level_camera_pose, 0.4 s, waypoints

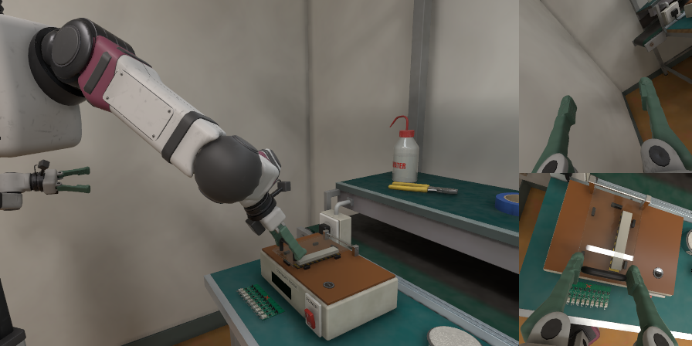R 52 326 670, 48 85 24, 45 0 -89, 69. L -621 225 1050, 88 11 47, 39 40 -83, 100. Camera 458, -1 22 98, 100 5 0
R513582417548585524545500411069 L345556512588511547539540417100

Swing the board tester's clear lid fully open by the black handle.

R513580418548585524545500411065
